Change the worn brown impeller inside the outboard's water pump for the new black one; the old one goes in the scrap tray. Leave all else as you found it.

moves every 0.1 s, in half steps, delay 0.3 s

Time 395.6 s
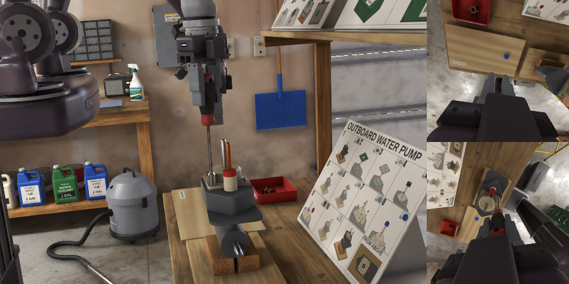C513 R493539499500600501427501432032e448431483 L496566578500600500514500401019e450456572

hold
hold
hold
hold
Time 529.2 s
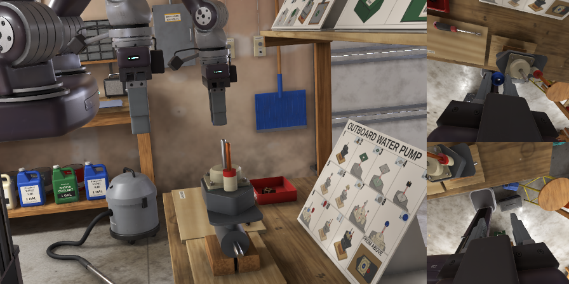C513 R467540453501600501514501401055e432425466 L497555524500600501514501401029e456444544

L503516464
L501516483
L498510496
hold
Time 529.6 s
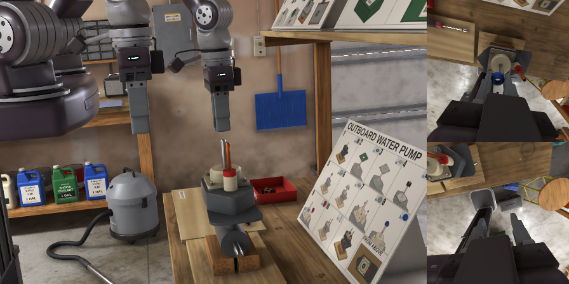C513 R467540453501600501514501401055e432425466 L499556509500600501514501401029e456449535

hold
hold
hold
hold
L497498503
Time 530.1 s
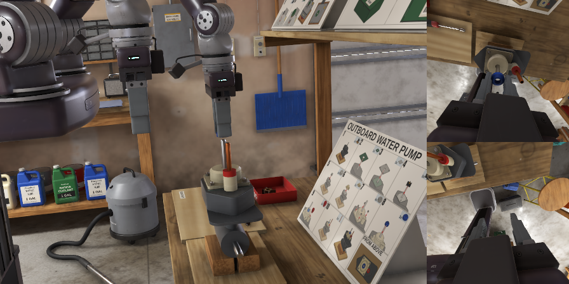C513 R467540453501600501514501401055e432425466 L499558507501600500514500401029e457451533

L496496505
hold
L497498503
hold
hold
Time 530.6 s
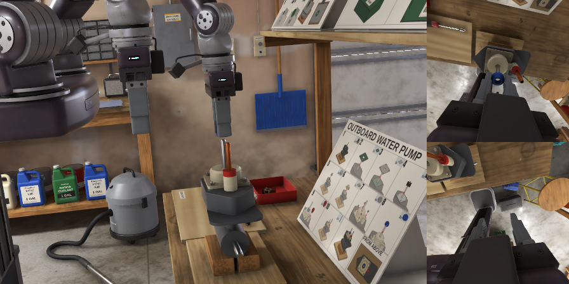C513 R467540453500600501514501401055e432425466 L499557508501600500514500401029e457451533

L496500502
L496506502
L496508502
L497510503
L499508502
L499508502
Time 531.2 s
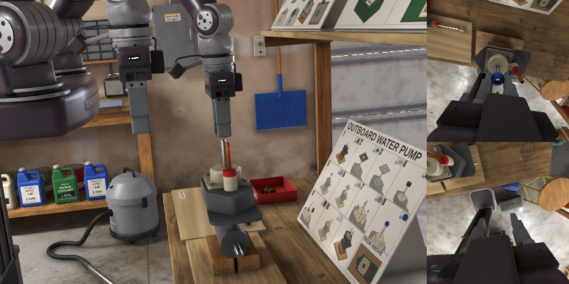C513 R467540453501600501514501401055e432425466 L499558508500600500514500401029e457451533

L496506502
hold
hold
L499500504
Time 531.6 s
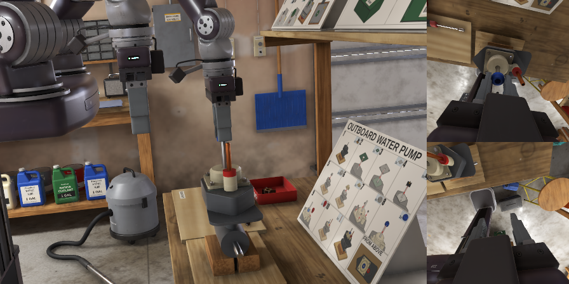C513 R467540453501600501514501401055e432425466 L499560507500600500514500401029e458452532

hold
L499508504
L499524504
L500536503
